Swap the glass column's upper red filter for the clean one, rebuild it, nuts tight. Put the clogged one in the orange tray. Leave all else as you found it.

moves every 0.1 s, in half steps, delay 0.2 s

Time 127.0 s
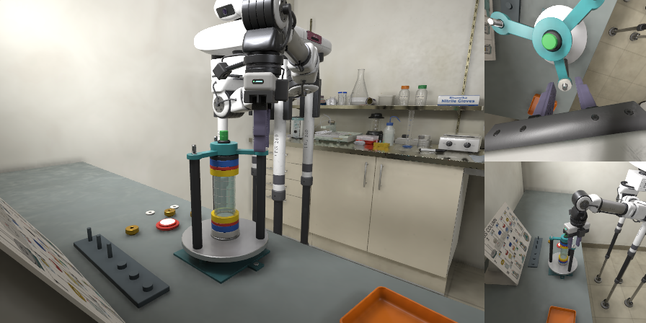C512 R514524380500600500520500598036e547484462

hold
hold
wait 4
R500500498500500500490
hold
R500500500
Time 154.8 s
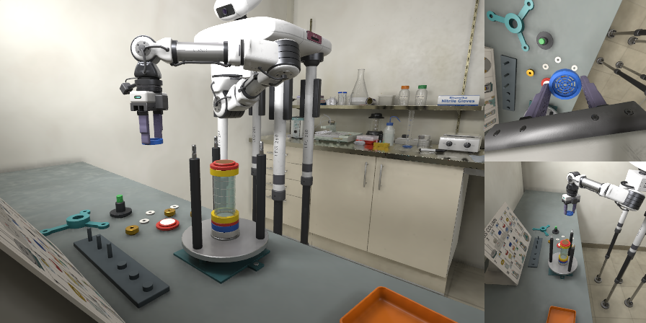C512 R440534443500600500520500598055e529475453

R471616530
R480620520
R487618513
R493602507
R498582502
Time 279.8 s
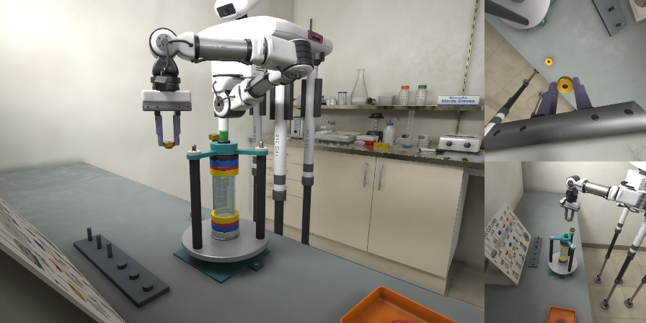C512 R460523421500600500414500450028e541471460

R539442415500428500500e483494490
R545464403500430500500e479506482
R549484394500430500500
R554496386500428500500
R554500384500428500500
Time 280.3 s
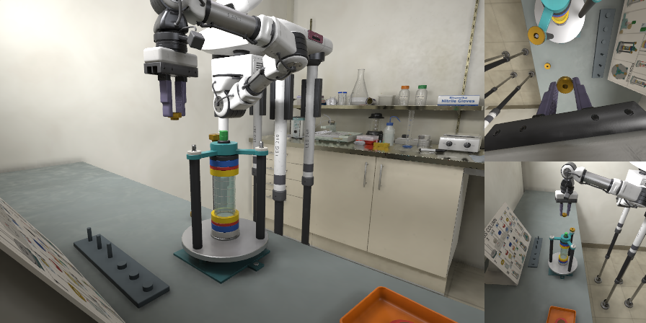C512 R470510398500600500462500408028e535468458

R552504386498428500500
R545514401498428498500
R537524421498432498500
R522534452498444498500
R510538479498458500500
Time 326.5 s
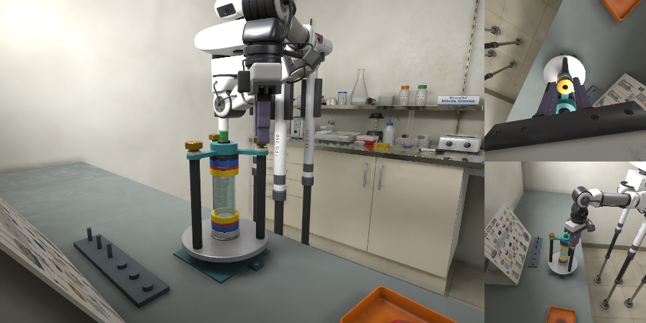C512 R514521379500600500485500401028e546472463

R500500500498624500500
R500500500498626500500
R500500500498626500500
R502500500498626500500
R502500500498624500500
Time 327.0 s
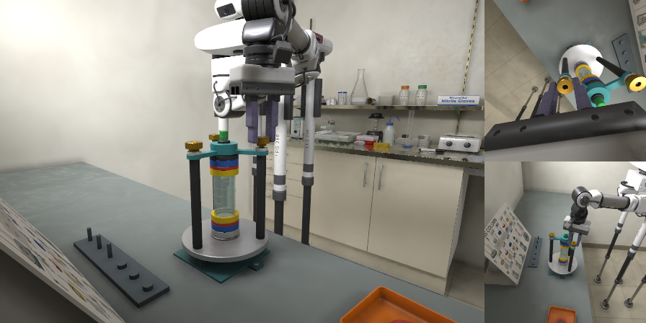C512 R514521379500600500404500470028e546477462

R502500500498624500500
R502500500500624500500
R502500500500626500500
R502500500498626500500
R502500500498624500500
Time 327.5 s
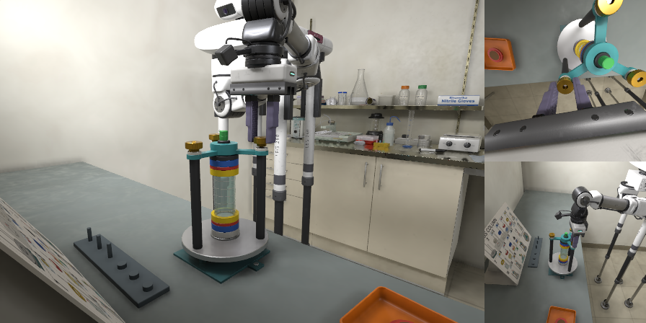C512 R514521379500600500432500573028e547480461

R502500500498624498500
R502500500498626498500
R502500500498626500500
R502500500498624500500e502494502
R502500500498624500500
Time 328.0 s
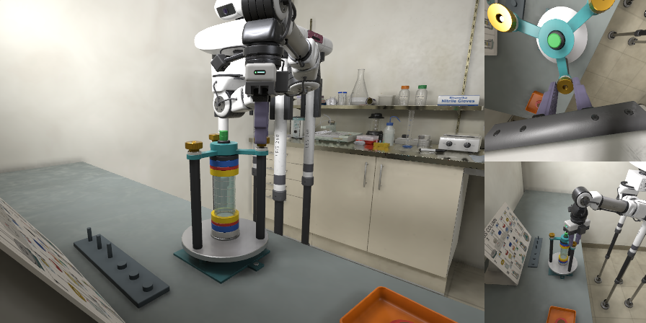C512 R514521379500600500536500593028e547483461

R502500500498624500500
R502500500498626500500
R502500500498618500500
R502500500498576500500
hold
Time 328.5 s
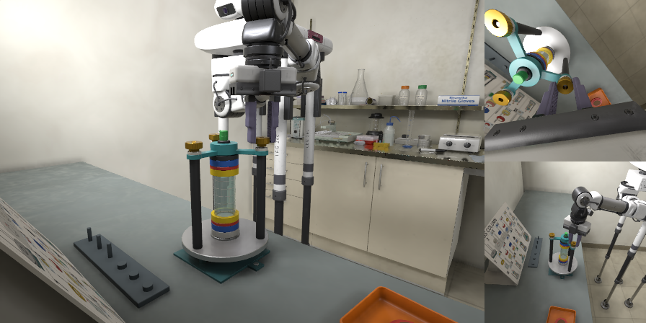C512 R514521380500600500599500510028e547483460

hold
R502500500500500500500
hold
hold
R502500500500498500510
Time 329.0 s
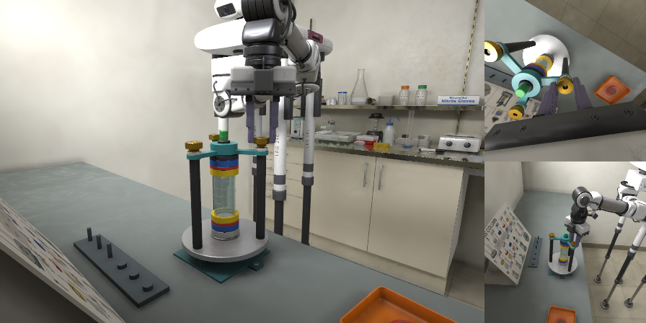C512 R514521380500600500600500497028e547484460

R502500500500488500508
R502500500500448500500
R502500500500404500500
R500500500500380500500
R498500500500376500500
R498500500500376502500
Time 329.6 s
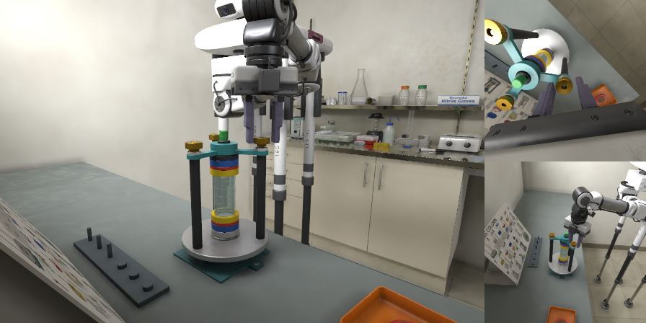C512 R514521380500600500591500541036e547482461

R500500500500374502500
R502500500500374502500
R500500500502376500500
R498500500502376500500
R498500498500376500500e495480506
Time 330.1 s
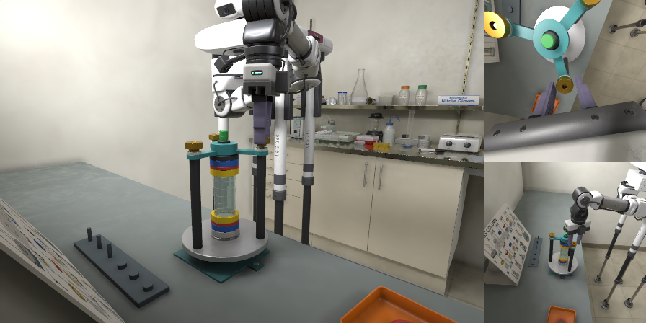C512 R514521380500600499502501600036e547479462

R500500500500376502500
R500500500500376502500
R500500500500374500500
R500500500502374500500
R498500500502376502500
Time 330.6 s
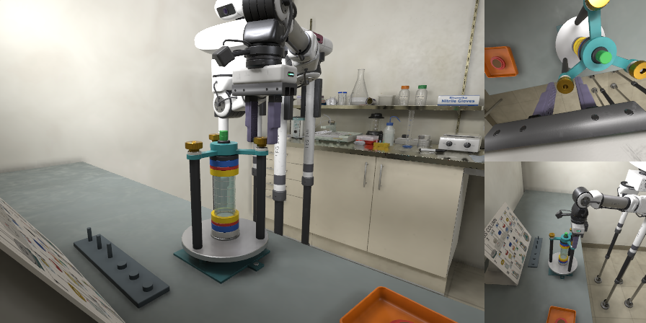C512 R514521379500600500411500546036e546475463

R500500500500376500500
R500500500500376500500
R500500500500376500500
R500500500500376500500e498494502
R500500500502376500500
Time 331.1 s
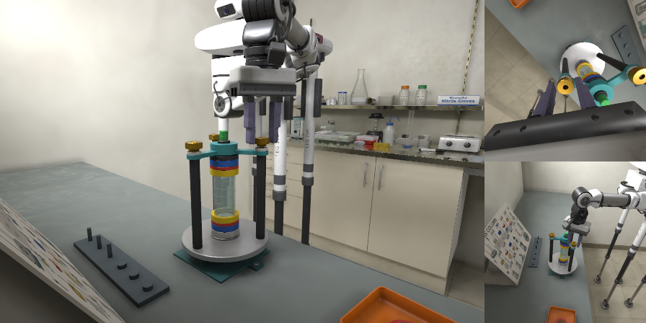C512 R514521379500600500419500441036e545470464

R500500500502374502500e498496500
R500498500500374500500e502504498
R500500500500376500500
R500502500500384500483
R500500500500424500500
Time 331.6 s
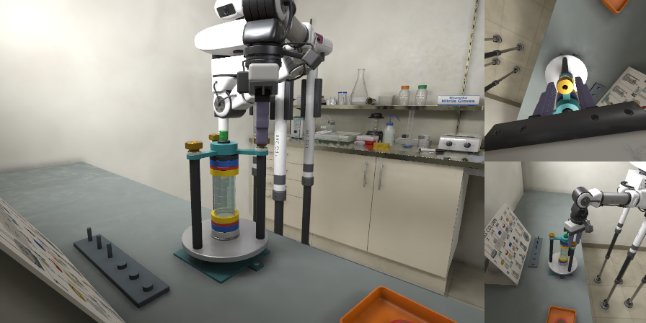C512 R514521379500600500518500402036e545470464

hold
hold
hold
hold
R500500500500508500500
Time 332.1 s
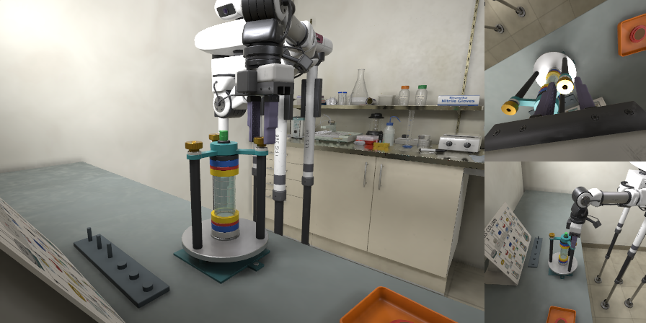C512 R514521380500600500558499419028e544468464

R500500500500550500500e506516497
R500500500500594500500
R500500500500618500500
R500500500500624500500
R500500500500626500500
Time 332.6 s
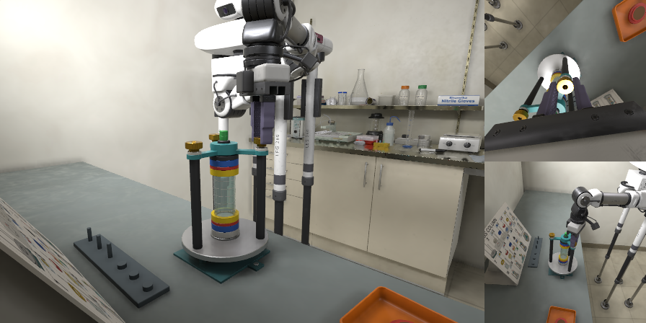C512 R514521379500600500518500402028e546472464

R500500500498626500500
R500500500498624500500
R502500500498624500500
R502500500498626500500
R502500500498626500500
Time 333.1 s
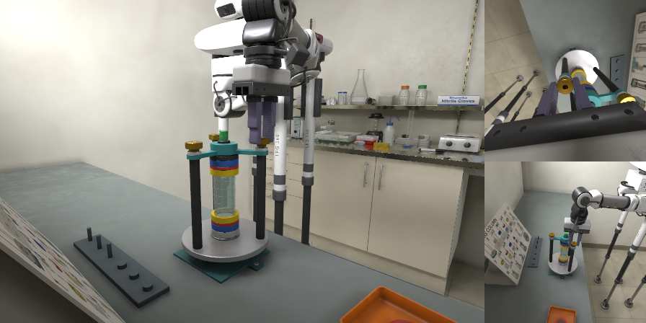C512 R514521379500600500420500441028e546476462

R502500500498624500500
R502500500498624500500
R502500500498626500500
R502500500498626500500
R502500500500624500500
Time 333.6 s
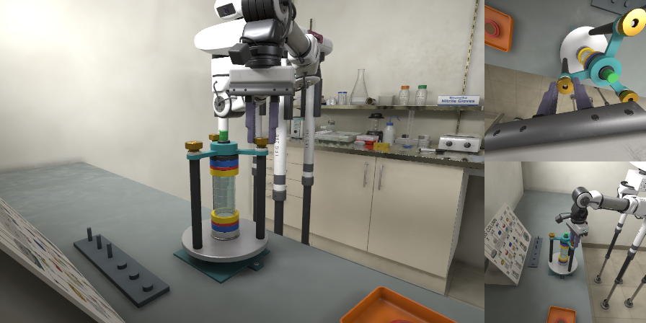C512 R514521379500600500411500547028e547480462

R502500500500624498500
R502500500498626498500
R502500500498626498500
R502500500498624500500
R502500500498624500500e502494504
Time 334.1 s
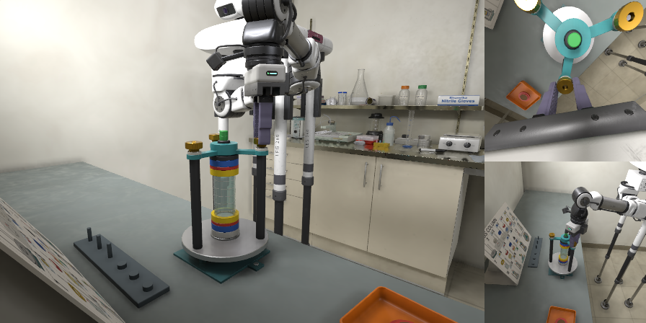C512 R514521379500600500504500600028e547483461

R502500500498626500500
R502500500498626500500
R502500500498624500500
R502500500498616500500
R502500500498576500500
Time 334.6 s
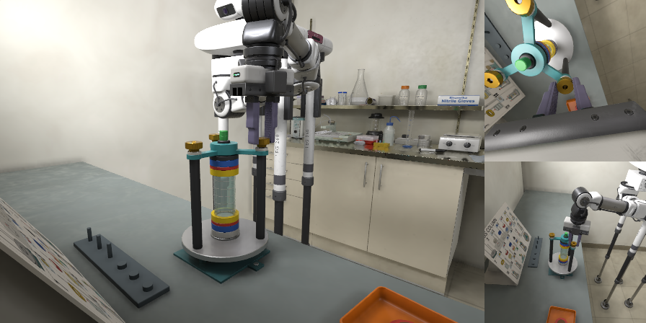C512 R514521379500600501591500541028e547483461

hold
hold
hold
R502500500500498500510
R502500500500490500508
R502500500500448500500
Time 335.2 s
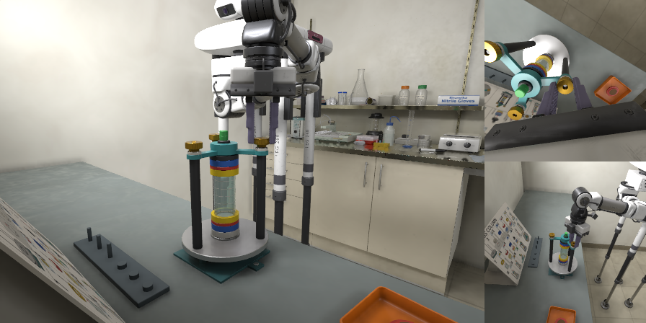C512 R514521379500600500600500497028e547484460

R502500500500404500500
R498500500500380500500
R498500500500376502500
R500500500500376502500
R500500500500376500500
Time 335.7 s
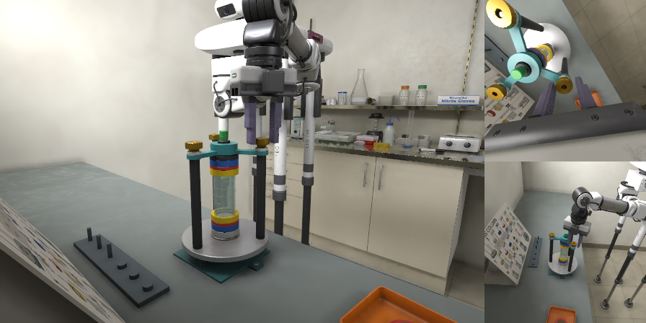C512 R514521379500600500580500560036e547482461

R500500500502376500500
R498500500500374502500e498480504
R500500500500374502500
R500498500500376500500
R500500500502376500500
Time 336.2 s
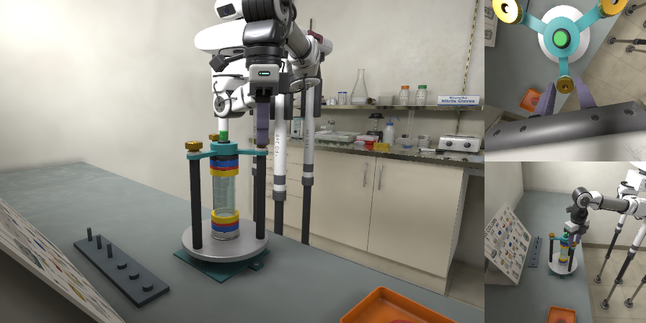C512 R514522379500600500480500598036e547478462

R498500500502376500500
R500500500500376500500
R500500500500376500500
R500500500500374502500
R498500500500374502500
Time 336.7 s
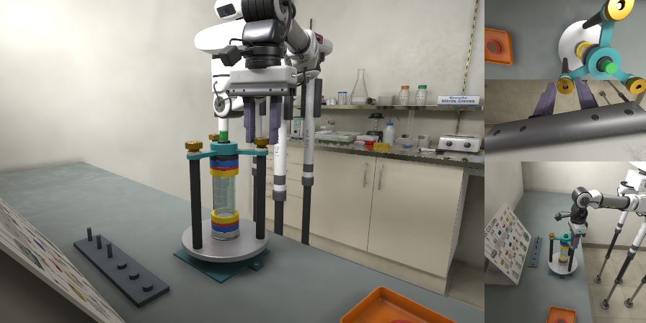C512 R514522380500600500401500515036e546474463

R500500500500376500500
R500500500500376500500
R500500500502376500500e498496500
R500500500502376502500e500504496
R500500500500376500500
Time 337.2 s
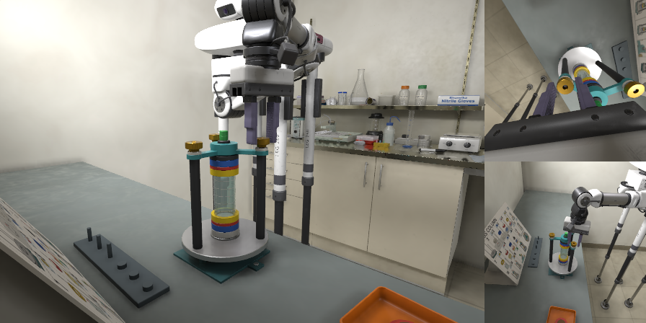C512 R514522380500600500434500425036e545470464

R500500500500376500500e502502500
R500498500500376500500
R500502500502382502483
R500500500502424500500
R500500500500470500500
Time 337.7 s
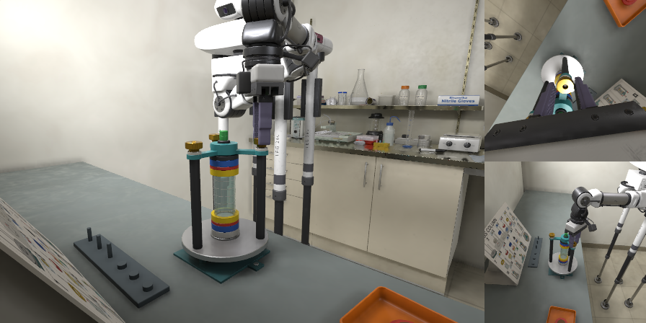C512 R514521379500600500538500408036e545469464

hold
hold
hold
R500500500500508500491e502510498
R500500500500550500500
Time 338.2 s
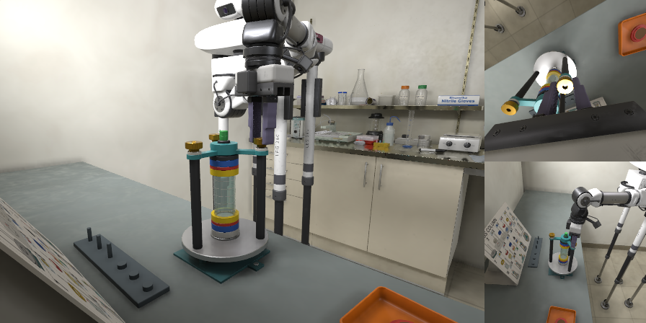C512 R514521379500600500558500419027e544468464

R502500500500596500500
R502500500500620500500
R502500500498624500500
R500500500498624500500
R500500500498624500500
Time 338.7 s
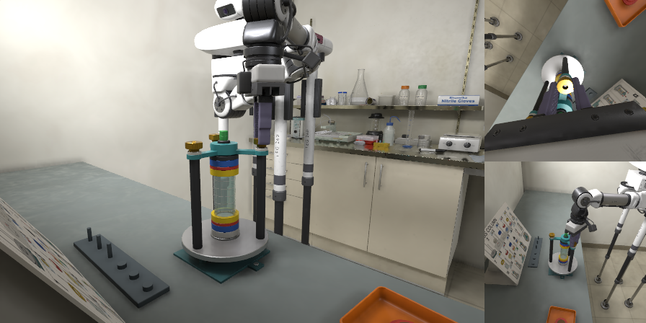C512 R514521379500600500495500400026e546473463

R500500500498626500500
R502500500498626500500
R502500500496624500500
R502500500496624500500
R502500500498626500500
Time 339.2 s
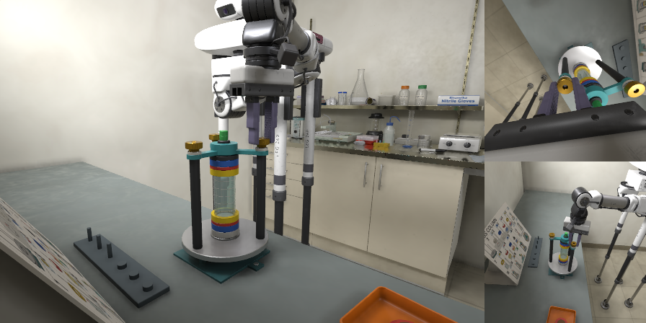C512 R514522379500600501408501461026e546477462

R502500500498626500500
R502500500498624500500
R502500500500624500500
R502500500500624500500
R502500500498626500500
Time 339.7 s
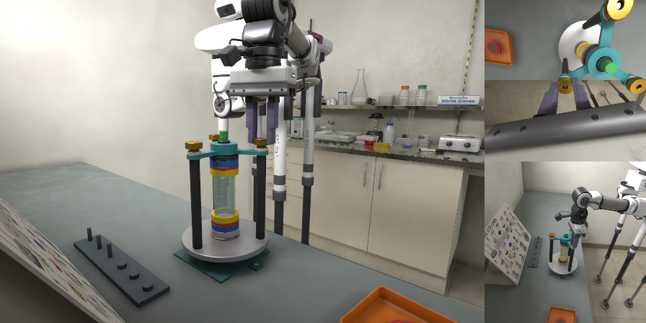C512 R514522379500600500424500565026e547481461

R502500500498626500500
R502500500498624500500
R502500500498624500500
R502500500498626500500e502496502
R502500500498626500500e502488504
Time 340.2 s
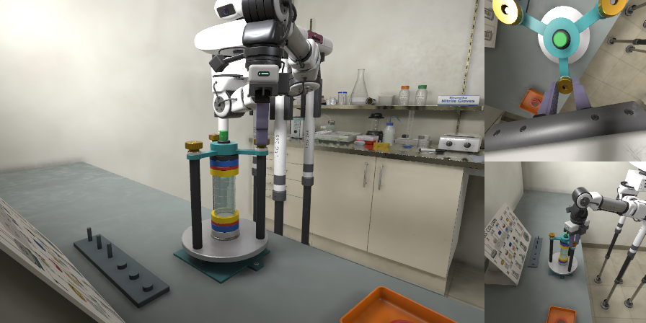C512 R514522379500600500525500597026e547483461

R502500500498624500500
R502500500496624500500
R502500500496616500500
R502500500498576500500
hold
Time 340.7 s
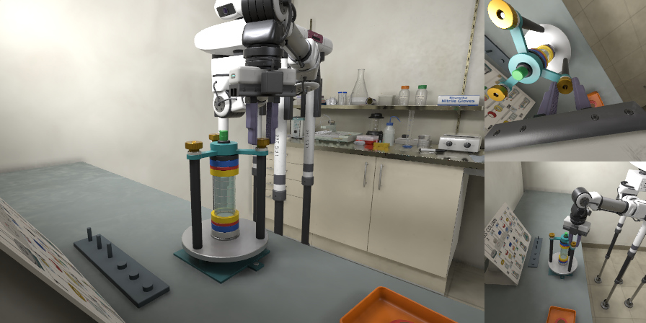C512 R514522379500600500598500520026e547483461

R502500500500506500500
hold
hold
R502500500500498500510
R502500500500488500500
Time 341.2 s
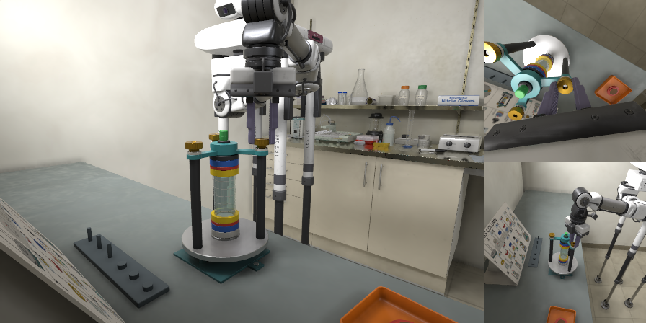C512 R514522379500600500600500496026e547483461

R502500500500450500500
R502500500500408500500
R502500500500384500500
R502500500500378500500
R502500500500378502500
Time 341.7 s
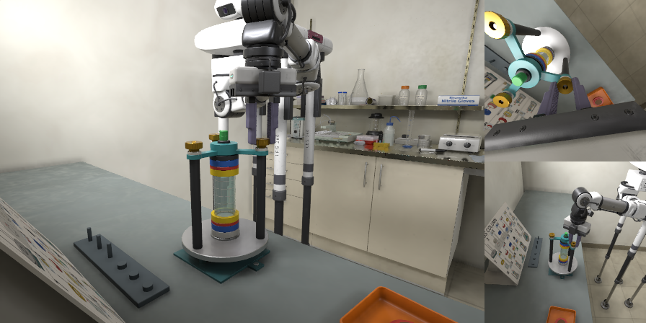C512 R514522379500600500588500547026e547482461

R500500500500378502500
R500500500500380500500
R498500500502380500500
R498502500502380502500
R500500498500380502500
